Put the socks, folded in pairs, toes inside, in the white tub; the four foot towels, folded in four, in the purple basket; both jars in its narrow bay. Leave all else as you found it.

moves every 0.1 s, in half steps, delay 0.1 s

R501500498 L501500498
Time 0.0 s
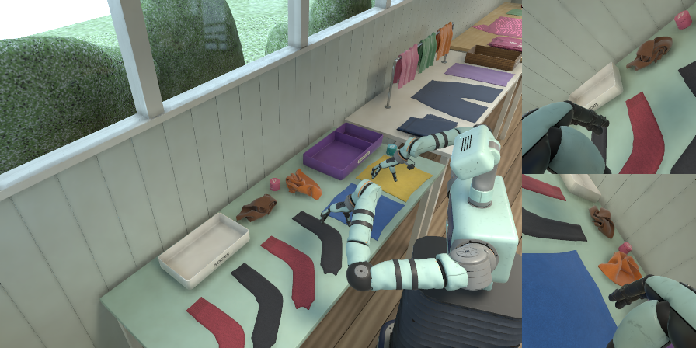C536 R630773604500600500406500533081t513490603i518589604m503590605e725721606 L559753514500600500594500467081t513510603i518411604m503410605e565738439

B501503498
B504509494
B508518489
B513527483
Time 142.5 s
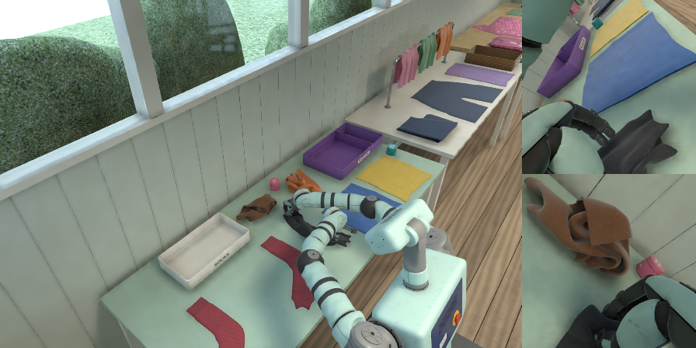C536 R519812591498600505456495589004t512534602i517549604m504551604e599759539 L567798544500600501474501403048t513491604i518430605m503430606e527743456

R495500505t501488502i500508501m500506501 L467480453501508498500
R495500505t501491502i500505501m499503501 L464480448501508498500
R498500507t501486501i500509500m499507500 L461480444502510499500e438482454
R497500505t501492501i500502500m500502500 L458482443502510499500e442484453
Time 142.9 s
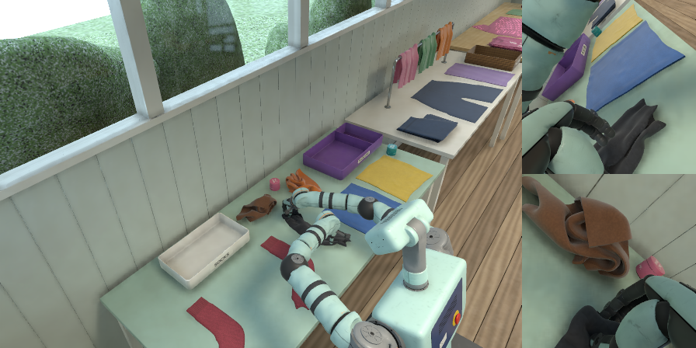C536 R518812593498600505456495589013t512528604i517553605m504554605e596759538 L561794535501600503469503405048t513491604i518430605m503430606e513740449

R497500503t500487500i500507500m500507500 L458484443499508498500
R497500503t500493500i500502500m500502500 L458486443499508498500
R499500502t500489499i500507500m500507500 L459486445502506499500
R500500500t500494500i500502500m500502500 L459488447502506499500
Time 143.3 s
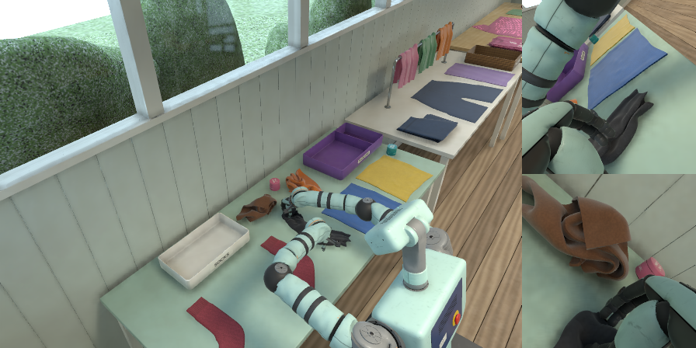C536 R517812594498600505456495589033t513515604i517560605m503560605e594759536 L550790522502600505462506408048t513491604i518430605m503430606e500737437

R501496498t501489499i500507500m500507500 L460488449501506498500
R501494498t501493500i500504500m500504500 L460488449501504498500t500499500i500501500m500501500
R503488497500498500500t501492499i500506500m500506500 L459490447501504498500
R505482495500494500500t500499500i500505500m500505500 L459490445502504499500
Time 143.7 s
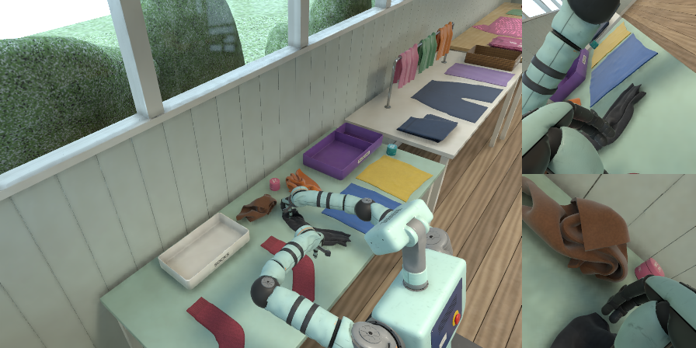C536 R516811595498600505456495589048t513506604i517566605m503566605e593759536 L541787510503600508459508409048t513491604i518430605m503430606e491736424

R505478495500494500500t499503501 L457492445502504499500t500494500i500503500m500502499
R507476494500494500500t499504501i500503500m500503500 L454492444501502498500t500498500i500502500m500502500
R504474493500492500500 L452492442501502498500t500495500i500503500m500502500
R506470492500492500500 L451492440504504499500t500499500m500502500e482498424
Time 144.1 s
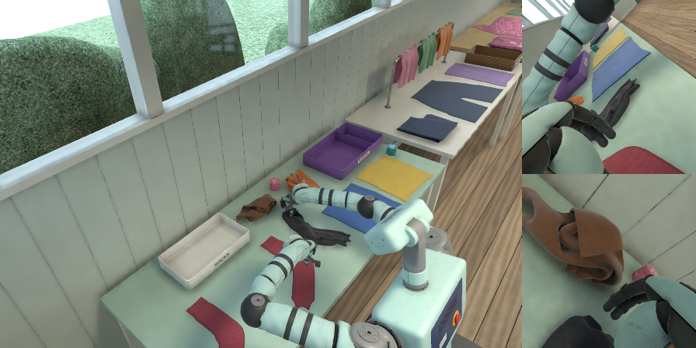C536 R517807594498600505452495587053t513505604i517571605m503571605e596757539 L532785498504599510457511410043t513488604i518433605m503432605e484736409

R508468490500490500500 L451494440t500497500i500502500m500501500
R508470492500492500500 L454496444501502498500t500491499i500506499m500503499
R505484495498496501500 L472500464t500501500i500501500m500501500
L489500488500500500500i500499500
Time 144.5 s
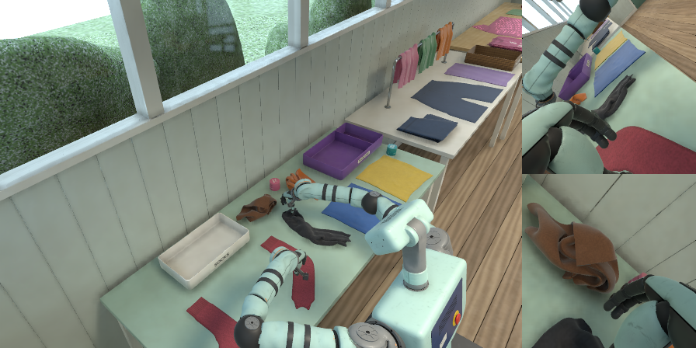C536 R518800592498600505446494584053t513507605i517572605m503572605e601755541 L521783485506599513456514411037t513484604i518436605m504434605e481736392

hold
R502500499 L502500499
R505496497500498500500
R521490484500490500500
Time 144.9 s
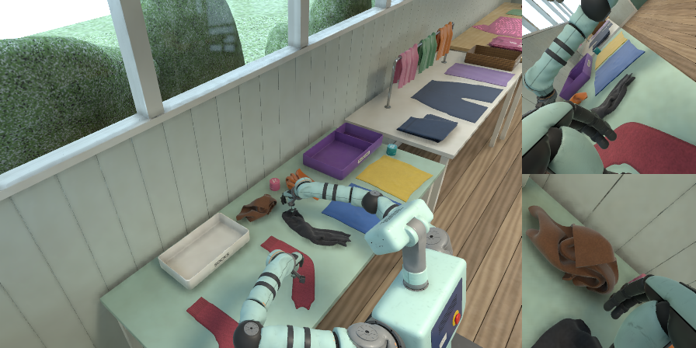C536 R518800592497600504446495584053t513507605i517572605m503572605e601754541 L520783484506599513456514411039t513487604i518435605m504434605e481737390

R538484470500480500500
R548482463500476500500
R550482460500478500500
R549488458498478501500
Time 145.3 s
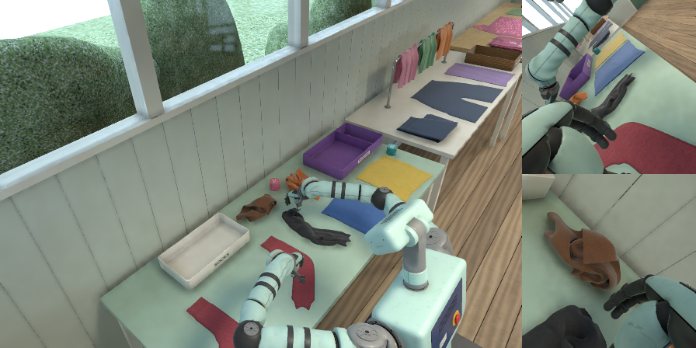C536 R525796587497600505436494576053t513507605i517572605m503572605e613753546 L520783484506599513456514411040t513487604i518435605m504434605e481737390

R549494456498478499500
R550496454498480499500
R552498453498480501500t500499500i500502500m500501500e564484506
R551500451498480501500
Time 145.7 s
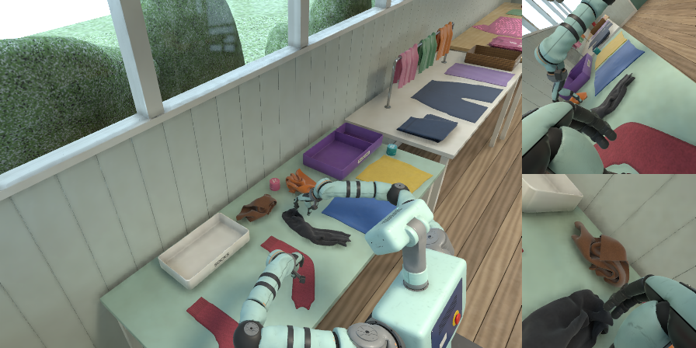C536 R535794577496600504424494565053t513507605i517572605m503572605e629752549 L520783484506599513456514411040t513487604i518435605m504434605e481737390

R551500449498482499500t500497500i500502500m500503500
R552500447498482499500
R550502448498484499500i500501500
R533502467498490499500
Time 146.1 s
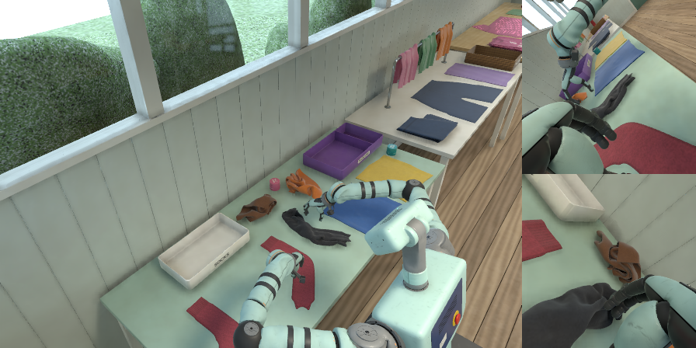C536 R546794567495600504416494553057t513505605i517574605m503574605e643748549 L520783484506599513456514411040t513487604i518435605m504434605e481737390

hold
R501500498
hold
hold
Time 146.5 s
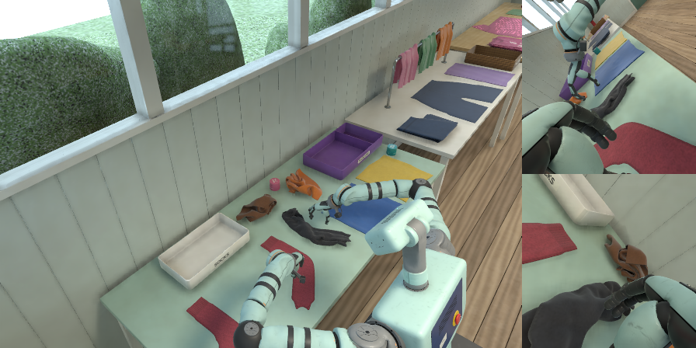C536 R550794562496600502413495550058t513504605i517574605m503575605e647747548 L520783484506599513456514411040t513487604i518435605m504434605e481737390

R501500496 B500499500
R498500494 B501498500
R498500492 B501496500
R497500488 B502494500
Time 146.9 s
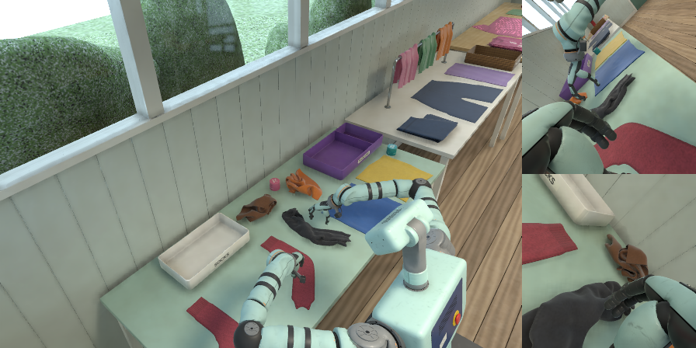C536 R550794562496600502413495550058t513504605i517574605m503575605e647747549 L520783484506599513456514411040t513487604i518435605m504434605e481737391

R496500485 B502493501
R495500483 B503492501
R495500481 B503491500
R493500479 B503489500
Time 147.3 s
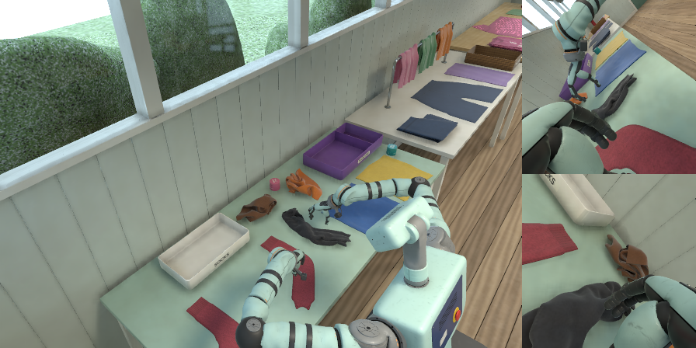C536 R550794562496600502413495550058t513504605i517574605m503575605e647747552 L521783487506599513456514411040t513487604i518435605m504434605e483737393

R491500475 B504488500
R493500475 B505487501
R491502473 B504486501
R489500472 B504486500
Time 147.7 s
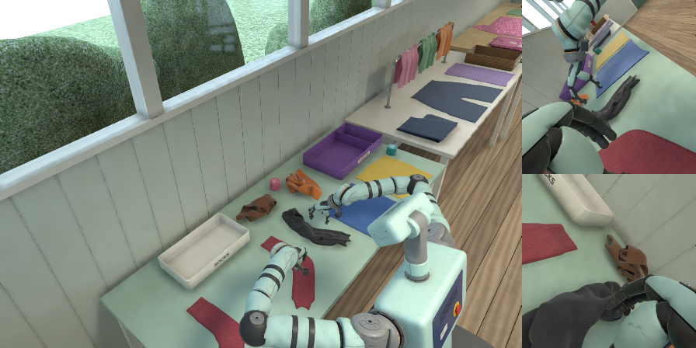C536 R550794562496600502413495550058t513504605i517574605m503575605e647748557 L523783492506599513456514411040t513487604i518435605m504434605e485737398

R490498471 B505486500
R490500470 B505485501
R490502470 B505484501
R490500471 B505485500
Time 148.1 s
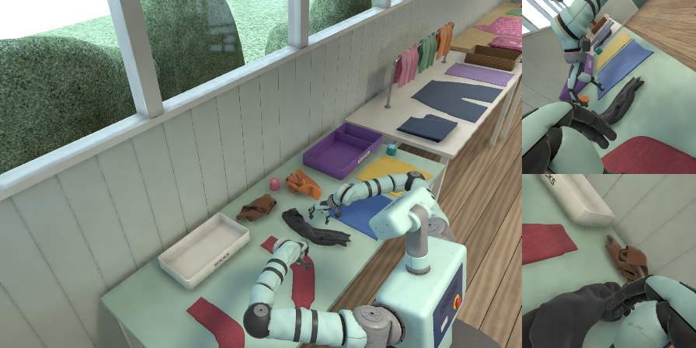C536 R550794562496600502413495549058t513504605i517574605m503575605e646749564 L526783498506599513456514411040t513487604i518435605m504434605e488737404

R490500471 B505485500
R490500470 B505485501
R490500471502502499500 B505486501
R491500473 B504487500
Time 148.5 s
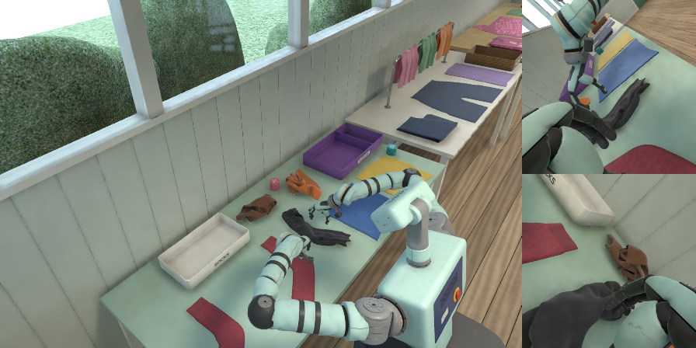C536 R551794562496600502413495549058t513504605i517574605m503575605e645750571 L529783505506599513456514411040t513487604i518435605m504434605e490737411

R491500475 B504488500
R494498477 B504489501
R493500479 B503490501
R493500481 B503491500
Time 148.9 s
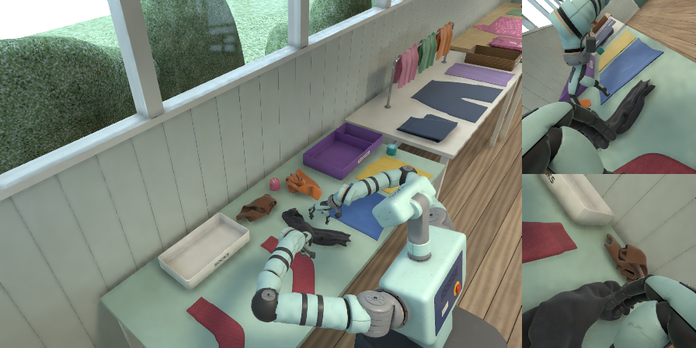C536 R551794562496600503413495550058t513504605i517574605m503575605e643750576 L531783510506599513456514411040t513487604i518435605m504434605e493737416

R495498483 B503492500
R496500486 B502494500
R497500490 B501496500
R500498492 B501497500
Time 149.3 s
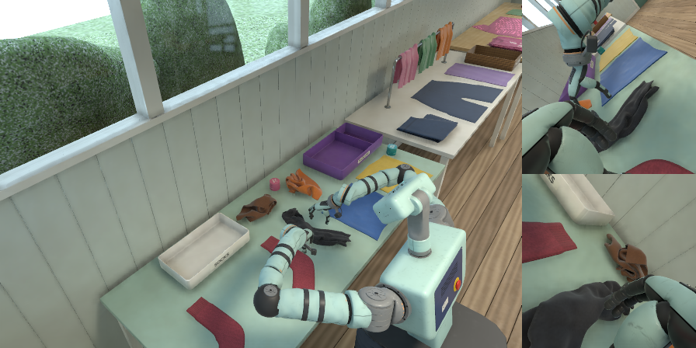C536 R551794563496600503413495550058t513504605i517574605m503575605e641751579 L532783513506599512456514411040t513487604i518435605m504434605e494737419

hold
hold
hold
R494498518500488500500t500501500i500499500m500499500 L503500503500488500500t500501500i500499500m500499500
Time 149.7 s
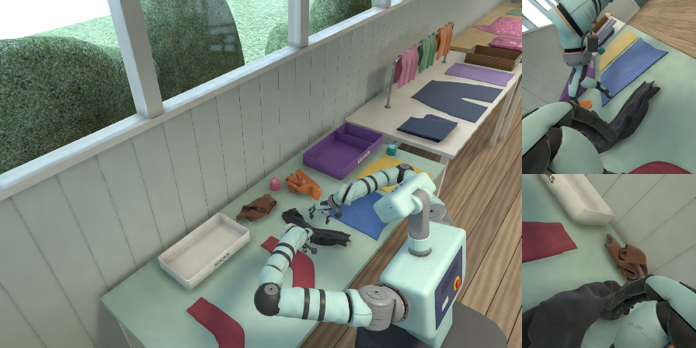C536 R551794563496600503413495550058t513504605i517574605m503575605e641751580 L532783514506599513456514411040t513487604i518435605m504434605e495737420

R490496540500476500500t500503500i500498500 L506502509498474501500t500503500i500497500m500497500
R489496546500474500500t500509500i500494500m500497500 L507504511498470501500
R487496545501474502500t500500499i500499500m501500500 L507504513498470501500
R485496539501474502500t500504500i500497500m500497500 L508504514498472501500t500502500i500498500m500498500
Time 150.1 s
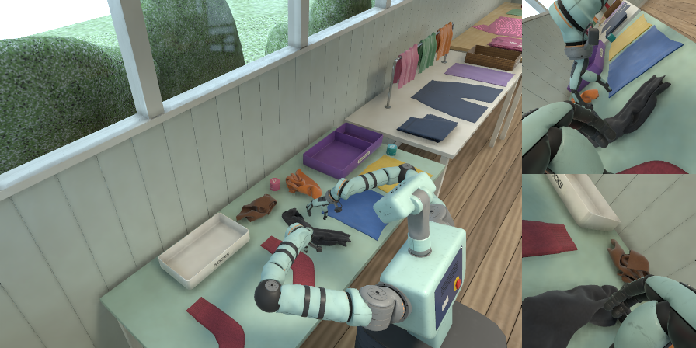C536 R549794570496600502407496537053t513507605i517572605m503574605e644751580 L533783516504599512471513405044t512489604i518433605m503432605e495734422

R487498538501476502500t500499500i501500500 L508506514499472502500t500502500i500498500m500498500
R487498537501476502500 L508506516498470501500t500502500i500498500
R486498533501474502500m500498500 L509506518498470501500t500502500i500498500m500498500
R485500529500476500500 L509506518498470501500
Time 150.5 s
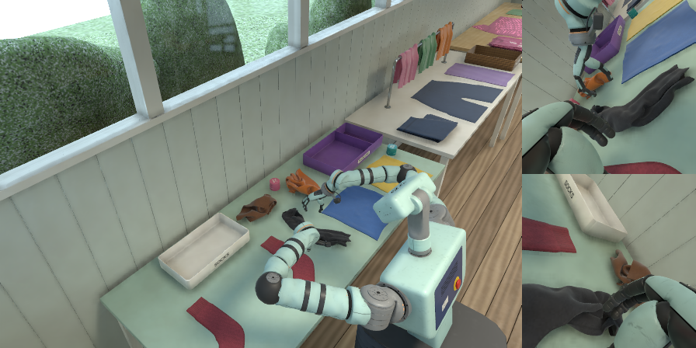C536 R545793578495600501402495518050t513509605i518570605m503571605e644752580 L534785519501599511493511401048t512491604i518431605m503430605e496733428

R484500527500476500500i499500500 L509506520498470501500t500502500i500498500m500498500
R483498523502476499500 L510506522498470501500
R485500521502478499500 L512508522498470501500t500502500i500498500
R482500517501478502500 L512508522498470501500m500499500
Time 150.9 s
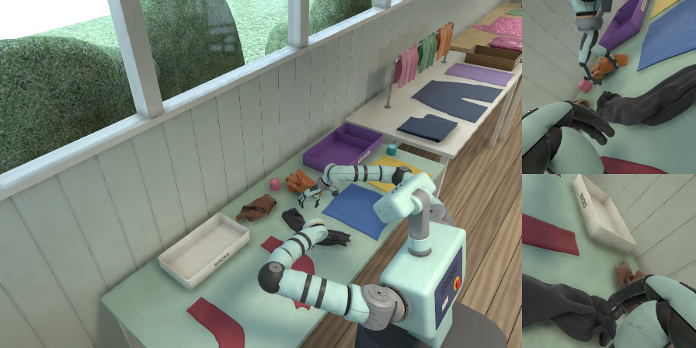C536 R541793585495600500400495499049t513508605i518570605m503570605e639754580 L536786524499600509516509402052t512493604i518429605m503428605e498732437

R481502513501476502500 L510508524498470501500t500502500m500499500
R479504514502474499500 L513508528498470501500m500499500
R478504512502474499500 L514510531499470498500i500499500m500498500
R478506510502474499500 L515510533499468498500
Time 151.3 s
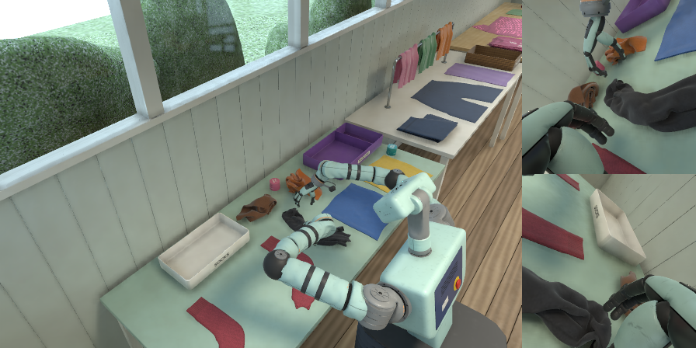C536 R538793588495600499402495483049t513508605i517570605m503570605e631757578 L538788529497600507536507407054t512494604i518427605m503428605e502731449

R477508508501476498500 L515510533498468501500t500501500i500499500
R479508506501478498500 L515512535498470501500
R481506505502478499500 L516512537498470499500i500499500
R483506505502480499500 L516514537499470498500
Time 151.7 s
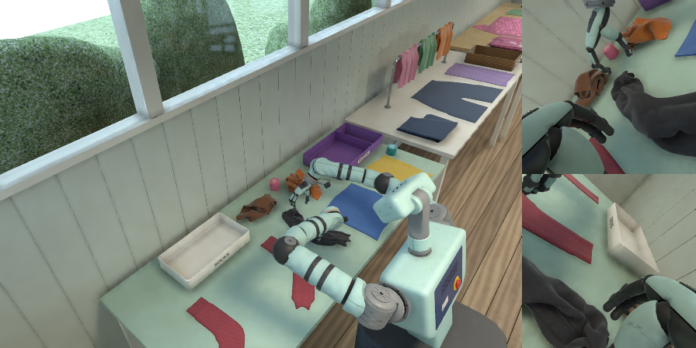C536 R532795591497600498408496462049t513508605i517570605m503570605e620758574 L541791538497600504560505420056t512495604i518427605m503426605e510730461

R484506502502484499500 L517516535500472500500
R490504501502490499500 L517518535500474500500
R496502499502494499500 L517518535500474500500
L520526536502472499500
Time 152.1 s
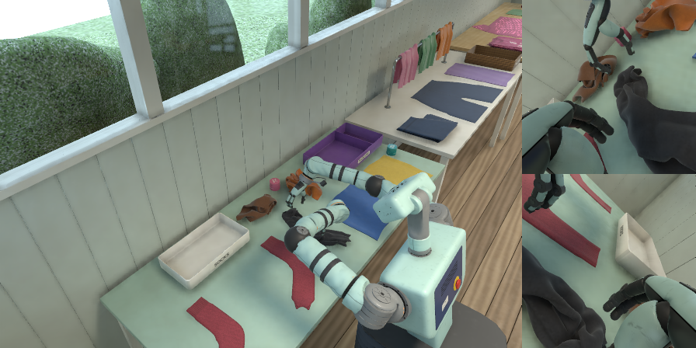C536 R528797592497600498413496450049t513508605i517570605m503570605e611757570 L545794547497600502576503435057t512495604i518426605m503426605e521731473

L520534536502472501500
R501500498500500500500 L516538531501478502500
L514538523500484500500
L507532513502492499500
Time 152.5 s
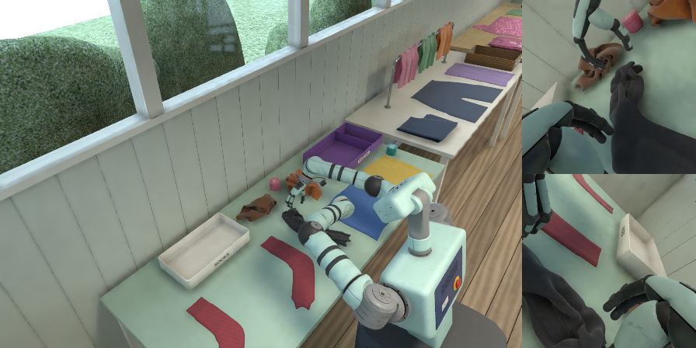C536 R528797592497600499414497449049t513508605i517570605m503570605e610757570 L548800554497600501587503450057t512495604i518426605m503426605e533736482

L502524501
L499514498
hold
L501500498
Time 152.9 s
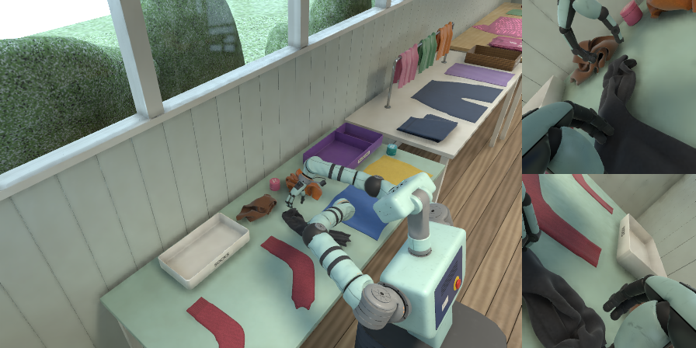C536 R528797592497600498414497449049t513508605i517570605m503570605e610757570 L550807557497600501589503455057t512495604i518426605m503426605e535741484

hold
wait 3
R499498496 L499498498
hold
hold
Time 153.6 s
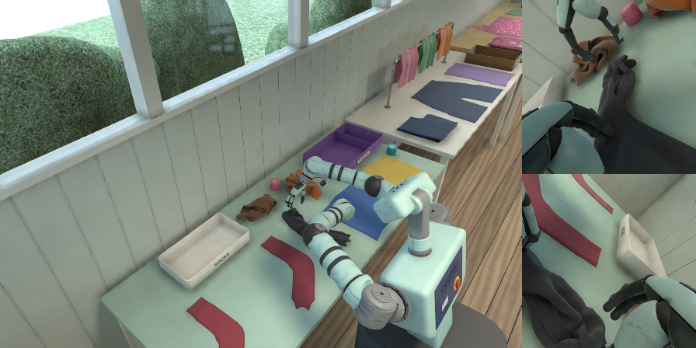C536 R528797592497600498414497449049t513508605i517570605m503570605e610757570 L550807557497600502589503455057t512495604i518426605m503426605e535741484

hold
L499508498
L496516501
L496518501
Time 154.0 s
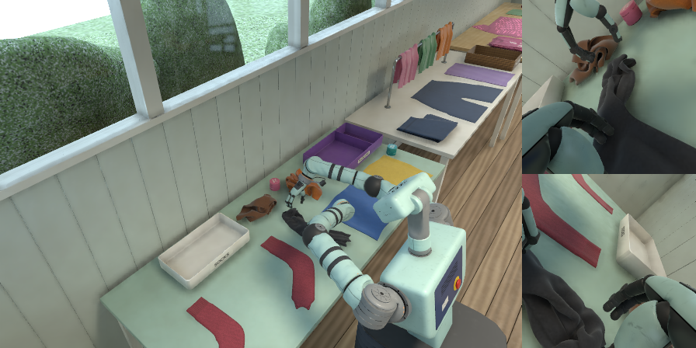C536 R528797592497600498414497449049t513508605i517570605m503570605e609757570 L549808557497600501589503455057t512495604i518426605m503426605e535741484

L498516499
L499512498
L499510498
L499510498
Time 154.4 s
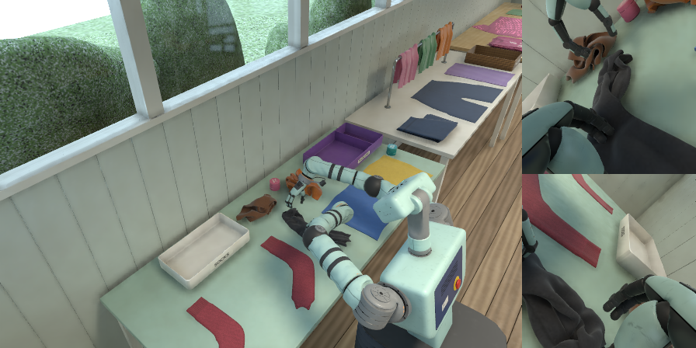C536 R528797592497600498414497449049t513508605i517570605m503570605e609757570 L549811557497600501589503455057t512495604i518426605m503426605e536744485

L501508498m500499500
R501500498
hold
Lt501501500m500499501
L499504498500500500500
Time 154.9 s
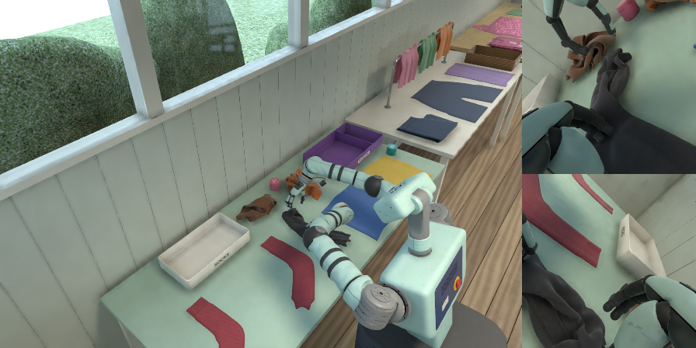C536 R528797592497600498414497449049t513508605i517570605m503570605e610757570 L549812557497600502589504455058t513496604i518426605m503426605e536744485

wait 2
Lt500498500i500502500m500502500
Lt500492500i500506500
Lt501484499i500511500m500505499
Lt501479498i499513499m500507499
Lt501482498i499512499m500509500
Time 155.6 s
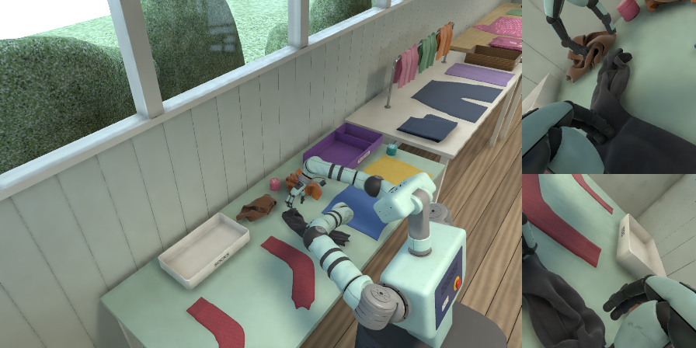C536 R528797592497600498414497449049t513508605i517570605m503570605e609757570 L548812558496600502589504455043t513487604i518433605m503429604e536744485

Lt500490498m500508500
Lt500497500i500504500m500506500
L503504497t499503500i500499500m500503500
Lt499509502i501494501m500499501
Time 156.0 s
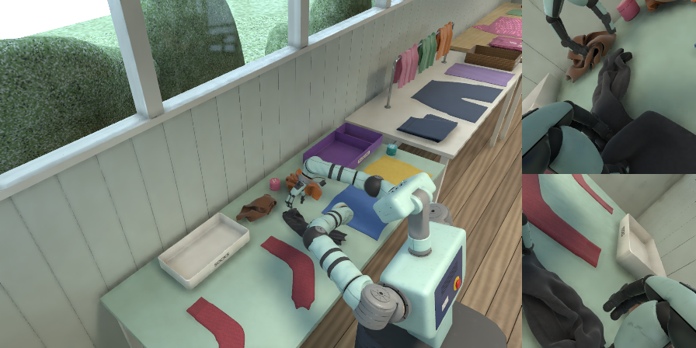C536 R528797592497600498414497449049t513508605i517570605m503570605e610757570 L548812558496600502589504455023t514474603i517442604m503436604e536744485

Lt499513502i501492501m500497501
Lt499512502i501492501m500497501
Lt500510501m500497501
Lt500508500i500495500
